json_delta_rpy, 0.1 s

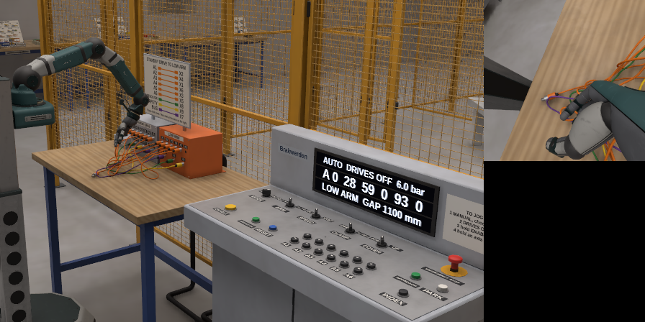R 474 8 1014, -61 -59 -53, -9 71 -69, 21, tips 15 22 125, 15 72 125, 6 44 74. Base. Camera -905 -2778 1824, 58 76 -28, 80 -60 2

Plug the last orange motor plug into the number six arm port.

{"arm": {"position": {"x": -11.3, "y": 13.2, "z": -12.7}, "rotation": {"roll": 5.1, "pitch": 3.2, "yaw": 9.8}}}
